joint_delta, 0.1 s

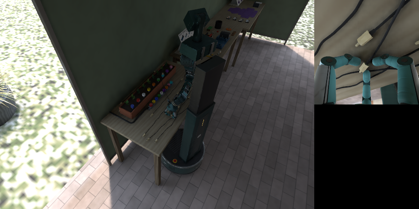R joints -116 -40 124 -39 -71 -95, 90 121 820, -6 7 -100, -75 -67 0, 32, tips 0 -24 136, 21 12 136, -21 12 136. Torso joints 761. Base. Camera -680 911 2154, 53 -43 -73, -63 -77 -1

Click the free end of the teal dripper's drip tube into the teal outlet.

R500500500500500500492t500504500i497498500m504497500 B500500500
